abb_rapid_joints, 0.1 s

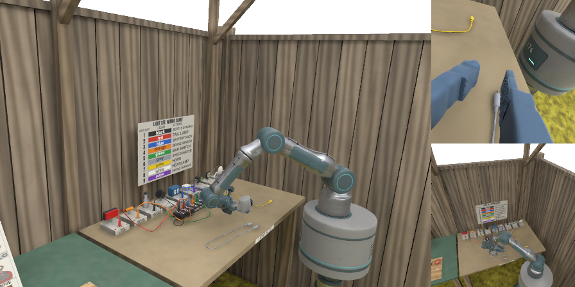R joints -41 57 85 -21 100 -17, 408 211 924, -40 -81 -44, -90 43 4, 34. Torso joints 188. Base. Camera -178 1619 1619, 47 -85 -23, -87 -49 5
MoveAbsJ [-40.7,56.9,84.5,-20.8,100.0,-16.9], vmax, fine, tool0;
g_MoveTo 33.9;
Set_torso [188.3];
Set_base [0.0,0.0,0.0];

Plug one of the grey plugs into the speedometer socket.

MoveAbsJ [-44.1,62.0,80.9,-20.4,103.2,-19.5], vmax, fine, tool0;
